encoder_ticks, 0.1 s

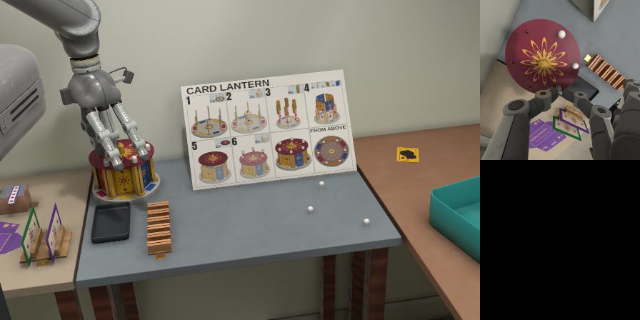R joints -39 79 -49 92 56 58 79, 609 19 134, -5 -5 -100, -71 -70 7, 6, tips 0 -15 175, 30 116 164, 0 14 177, -30 118 163. Torso joints 899. Camera -506 -407 688, 88 11 -46, 9 -99 -6
1603,2945,1486,3096,2686,2713,2943,6,0,-15,175,30,116,164,0,14,177,-30,118,163,899

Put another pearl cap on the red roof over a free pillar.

1603,2945,1486,3096,2687,2713,2943,17,0,-21,175,30,123,158,0,19,177,-30,124,158,900
